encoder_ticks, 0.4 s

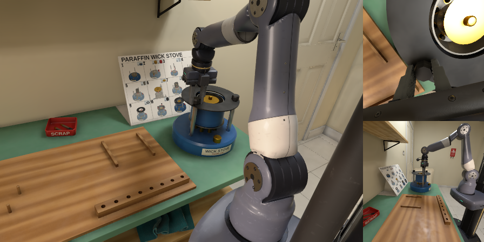R joints 30 27 85 0 68 1, 443 -217 214, 0 0 -100, -51 -86 0, 28. Torso joints 497. Base. Camera -44 524 650, 51 -69 -51, -77 -64 10
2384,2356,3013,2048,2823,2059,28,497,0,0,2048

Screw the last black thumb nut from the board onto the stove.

2384,2357,3015,2048,2820,2587,21,497,0,0,2048
